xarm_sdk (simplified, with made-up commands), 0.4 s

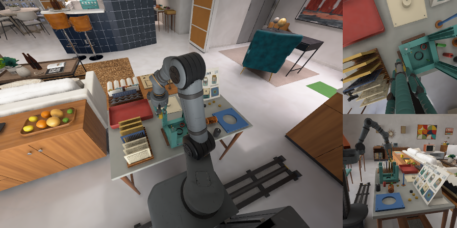R 562 -2 237, 18 -2 -98, 37 -92 9, 31. Base. Camera 13 140 852, 62 -25 -74, -37 -93 0
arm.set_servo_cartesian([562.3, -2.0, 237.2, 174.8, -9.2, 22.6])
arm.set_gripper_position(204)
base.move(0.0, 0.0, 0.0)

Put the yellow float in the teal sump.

arm.set_servo_cartesian([541.5, -46.4, 257.5, 175.7, -8.5, 53.0])
arm.set_gripper_position(180)
